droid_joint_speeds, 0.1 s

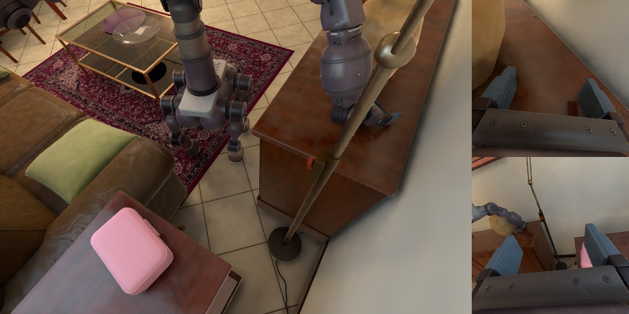R joints 51 46 -12 79 -53 63 -51, 692 -222 705, 23 97 0, 97 -23 -9, 94. L joints 67 62 -142 58 -99 75 148, 381 774 282, -55 78 -30, 82 57 -3, 94. Torso joints 301. Camera 981 446 892, -48 -16 -86, -19 98 -8

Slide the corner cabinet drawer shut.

[0.00, 0.00, 0.00, -0.02, 0.00, 0.01, -0.01, 0.00, -0.02, 0.15, 0.16, 0.24, -0.22, 0.10, 0.14, 0.00, 0.002]
